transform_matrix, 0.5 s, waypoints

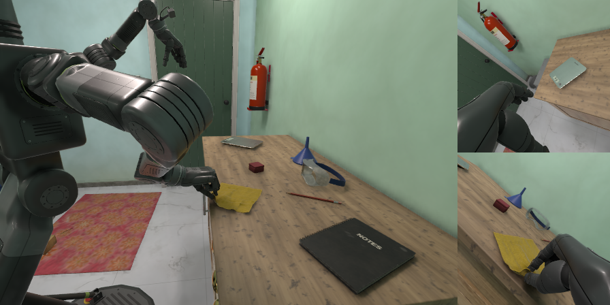R 286 -411 922, 39 -23 -89, 77 -46 45, 0, tips 16 39 125, 17 54 126, 6 44 63, -10 41 57, -22 41 51. L 529 -20 1329, 0 0 -100, -100 0 0, 96, tips 15 12 123, 21 -106 124, 4 -106 125, -13 -107 122, -28 -104 102. Camera -210 -790 1274, 79 52 -32, 55 -84 2
right matrix: 0.511 0.766 0.390 0.286 0.860 -0.459 -0.225 -0.411 0.006 0.450 -0.893 0.922; gripper: 0.000; thumb: 0.016 0.039 0.125; index: 0.017 0.054 0.126; middle: 0.006 0.044 0.063; ring: -0.010 0.041 0.057; little: -0.022 0.041 0.051
left matrix: 0.002 -1.000 0.001 0.529 -1.000 -0.002 0.000 -0.020 0.000 -0.001 -1.000 1.329; gripper: 0.096; thumb: 0.015 0.012 0.123; index: 0.021 -0.106 0.124; middle: 0.004 -0.106 0.125; ring: -0.013 -0.107 0.122; little: -0.028 -0.104 0.102

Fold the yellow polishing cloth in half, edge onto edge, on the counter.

right matrix: 0.663 0.742 0.099 0.324 0.749 -0.659 -0.074 -0.440 0.010 0.124 -0.992 0.945; thumb: 0.016 0.055 0.120; index: 0.018 0.039 0.121; ring: -0.010 0.042 0.056; little: -0.021 0.041 0.051
left matrix: 0.002 -1.000 -0.001 0.531 -1.000 -0.002 -0.001 -0.020 0.001 0.001 -1.000 1.328
